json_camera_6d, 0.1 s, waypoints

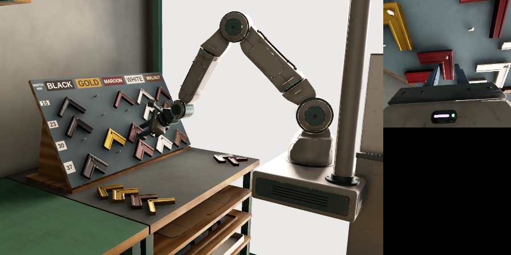R -201 12 1473, -75 36 56, 11 -77 63, 38. Camera 449, 1 -98 -20
{"arm": {"position": [-0.201, 0.012, 1.473], "rotation": [-0.657, -0.534, -0.533, 0.109, -0.766, 0.633], "gripper": 0.038}}

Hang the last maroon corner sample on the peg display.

{"arm": {"position": [-0.077, 0.021, 1.478], "rotation": [-0.793, -0.438, -0.424, -0.020, -0.676, 0.737], "gripper": 0.038}}
